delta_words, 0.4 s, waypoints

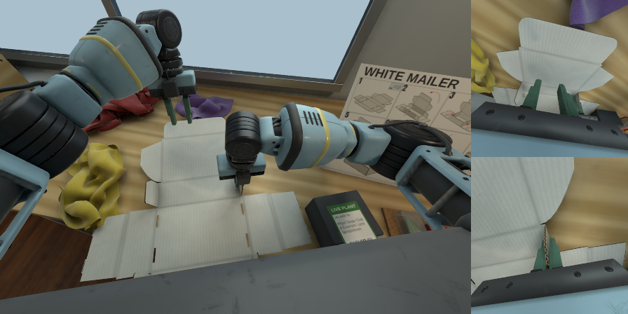R 12 473 251, -1 100 4, 99 1 15, 2. L -153 362 391, 5 95 -30, 99 -2 12, 33. Base. Camera 1282, 0 81 58, 100 0 0

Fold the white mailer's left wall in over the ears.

R right 1 up 7 near 5 tipaway 14 tipleft 2 close 2 L left 5 down 1 near 25 tipnear 11 ccw 1 tipright 1
